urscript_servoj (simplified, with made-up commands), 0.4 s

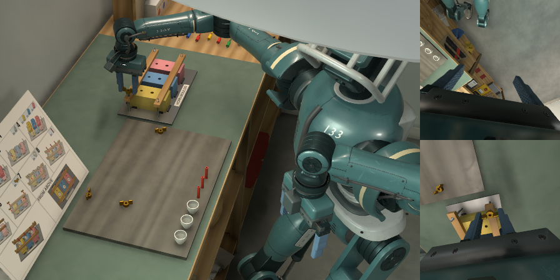R joints 82 85 -85 74 -90 87 -61, 388 -613 101, 0 0 -100, 77 -64 0, 35. L joints -10 129 39 116 -45 92 -136, 323 263 345, 0 0 -100, 0 100 0, 110. Torso joints 402. Base. Camera 879 947 1336, -34 -67 -66, -91 42 4
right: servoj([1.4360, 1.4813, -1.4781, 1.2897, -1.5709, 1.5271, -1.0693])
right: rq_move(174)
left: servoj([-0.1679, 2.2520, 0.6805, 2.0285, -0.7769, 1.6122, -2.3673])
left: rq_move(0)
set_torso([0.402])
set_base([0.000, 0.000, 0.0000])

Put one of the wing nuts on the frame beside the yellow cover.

right: servoj([1.4313, 1.4816, -1.4803, 1.2932, -1.5695, 1.5203, -1.0662])
right: rq_move(255)
